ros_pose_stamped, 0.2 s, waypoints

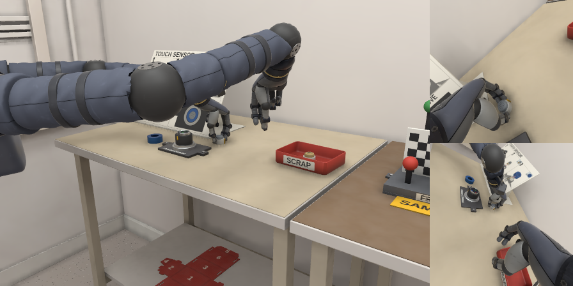R 628 -342 976, 0 0 -100, 46 89 0, 34, tips 15 22 124, 24 71 125, 6 71 125, -10 40 66, -22 39 60. L 673 -90 869, 0 0 -100, -97 -23 0, 24, tips 15 -27 124, 24 -66 126, 6 -66 125, -10 -40 58, -21 -40 53. Base. Camera 30 -1017 1209, 53 79 -30, 82 -57 -3
right_pose: {position: {x: 0.6277, y: -0.3416, z: 0.9760}, orientation: {x: -0.236, y: -0.972, z: 0.000, w: 0.002}}
right_gripper: {position: 0.0342}
right_thumb: {thumb_x: 0.0151, thumb_y: 0.0218, thumb_z: 0.1241}
right_index: {index_x: 0.0240, index_y: 0.0714, index_z: 0.1255}
right_middle: {middle_x: 0.0064, middle_y: 0.0707, middle_z: 0.1248}
right_ring: {ring_x: -0.0099, ring_y: 0.0400, ring_z: 0.0661}
right_little: {little_x: -0.0217, little_y: 0.0390, little_z: 0.0595}
left_pose: {position: {x: 0.6726, y: -0.0903, z: 0.8694}, orientation: {x: 0.784, y: -0.621, z: 0.000, w: 0.000}}
left_gripper: {position: 0.0243}
left_thumb: {thumb_x: 0.0152, thumb_y: -0.0267, thumb_z: 0.1241}
left_index: {index_x: 0.0244, index_y: -0.0661, index_z: 0.1256}
left_middle: {middle_x: 0.0064, middle_y: -0.0659, middle_z: 0.1251}
left_ring: {ring_x: -0.0098, ring_y: -0.0405, ring_z: 0.0583}
left_little: {little_x: -0.0212, little_y: -0.0395, little_z: 0.0531}
base: {forward: 0.0000, left: 0.0000, turn_left: 0.000}

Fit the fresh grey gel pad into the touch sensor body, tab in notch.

right_pose: {position: {x: 0.6277, y: -0.3417, z: 0.9760}, orientation: {x: -0.236, y: -0.972, z: 0.000, w: 0.002}}
right_gripper: {position: 0.0346}
right_thumb: {thumb_x: 0.0152, thumb_y: 0.0226, thumb_z: 0.1241}
right_index: {index_x: 0.0240, index_y: 0.0712, index_z: 0.1255}
right_ring: {ring_x: -0.0100, ring_y: 0.0399, ring_z: 0.0660}
right_little: {little_x: -0.0215, little_y: 0.0390, little_z: 0.0596}
left_pose: {position: {x: 0.6727, y: -0.0905, z: 0.8882}, orientation: {x: 0.767, y: -0.641, z: -0.001, w: 0.000}}
left_gripper: {position: 0.0098}
left_thumb: {thumb_x: 0.0163, thumb_y: -0.0428, thumb_z: 0.1201}
left_index: {index_x: 0.0230, index_y: -0.0571, index_z: 0.1234}
left_middle: {middle_x: 0.0061, middle_y: -0.0577, middle_z: 0.1222}
left_ring: {ring_x: -0.0099, ring_y: -0.0408, ring_z: 0.0577}
left_little: {little_x: -0.0212, little_y: -0.0405, little_z: 0.0517}
